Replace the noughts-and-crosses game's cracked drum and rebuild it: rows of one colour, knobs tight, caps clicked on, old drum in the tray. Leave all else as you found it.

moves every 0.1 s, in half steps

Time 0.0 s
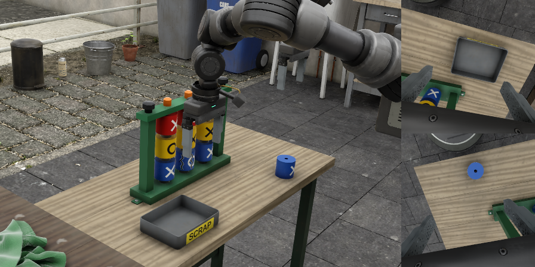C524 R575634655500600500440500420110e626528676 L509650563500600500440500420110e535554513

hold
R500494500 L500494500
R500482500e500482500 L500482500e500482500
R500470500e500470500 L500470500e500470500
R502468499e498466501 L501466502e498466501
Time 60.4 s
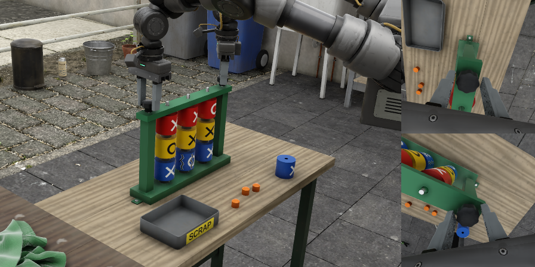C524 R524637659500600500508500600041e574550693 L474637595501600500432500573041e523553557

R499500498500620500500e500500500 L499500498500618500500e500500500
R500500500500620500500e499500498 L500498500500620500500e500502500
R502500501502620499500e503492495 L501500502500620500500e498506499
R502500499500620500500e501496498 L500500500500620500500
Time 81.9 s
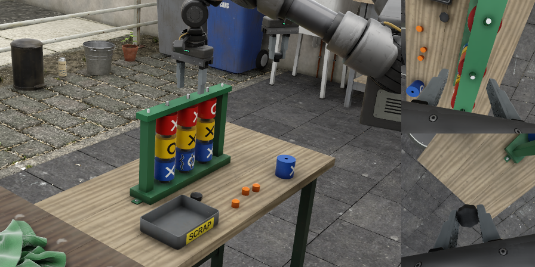C524 R568625693500600500406500465029e614530729 L500635626501600500421500562062e527550572

L494554508
L498538501501500502465
L500520500
hold
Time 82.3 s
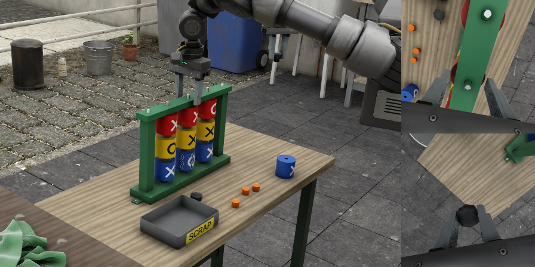C524 R568625693500600500406500465029e614530729 L499643627500600500421500562048e526556574

L502502499
hold
hold
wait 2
L500490500
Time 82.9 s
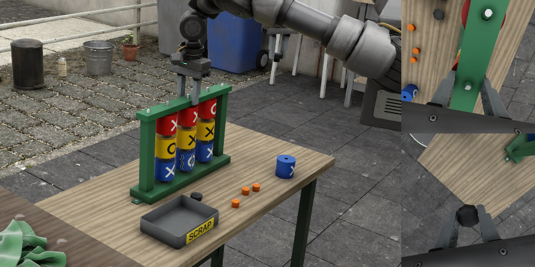C524 R568625693500600500406500465029e614530729 L499643627500600500421500562040e526556573

L500476500
L501456502
L504446501
L517450493
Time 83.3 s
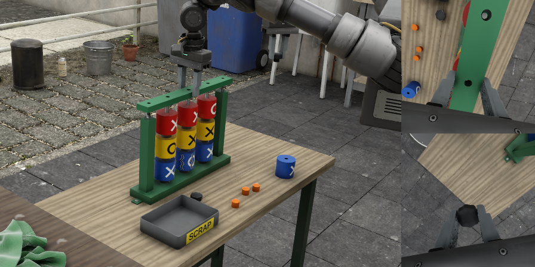C524 R568625693500600500406500465029e614530729 L499636627500600500421500562040e527552573

L534466482500498500500
L562490463500494500500e491478442
L584514452499492498500e484492432
L595538453499490498500e480510439
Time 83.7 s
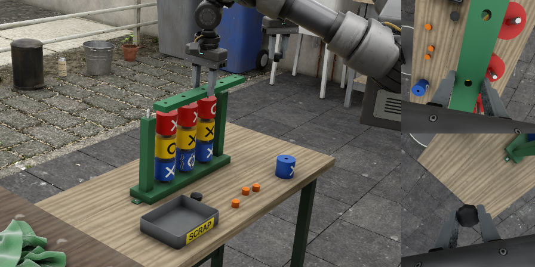C524 R568625693500600500406500465029e614530729 L511635621499600500419500558040e526548564

L592560464499490498500e478532461
L582582482499490498500e480548487
L568596497499490498500e480564510
L557604508499490498500e483572528
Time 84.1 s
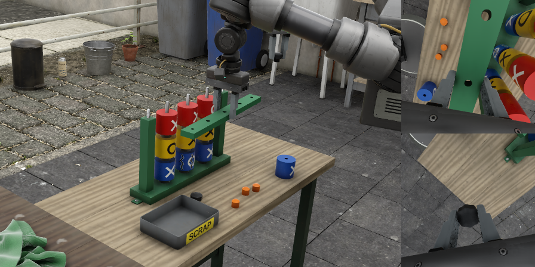C524 R568625693500600500406500465029e614530729 L526651618500600500415500552040e522556561

L546608515500490500500e489574541
L541610519500488500500
L535612519500488500500
L530612518502490499500
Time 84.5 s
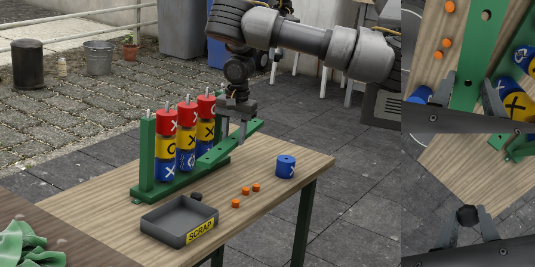C524 R568625693500600500406500465029e614530729 L533672621500600500411501546040e520571568

L523614514502490501500
L517616509501490502500
L512610507500490500500e509584524
L507592504500494500500e510568518
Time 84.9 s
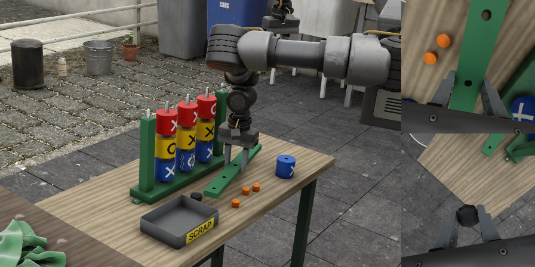C524 R568624693500600500406500465029e614530729 L537694623501600500408501540040e521589574

L504570501e508550512
L502546499
L500524500
hold
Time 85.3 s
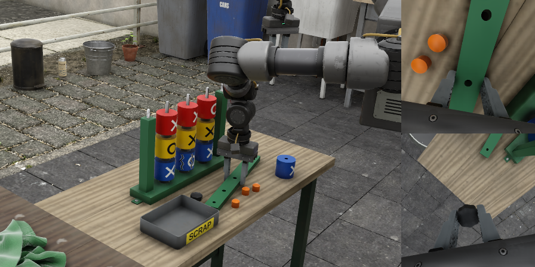C524 R568625693500600500406500465029e614530729 L537703623500600500408500539040e522597576

hold
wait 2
L500500500500498500522
hold
hold
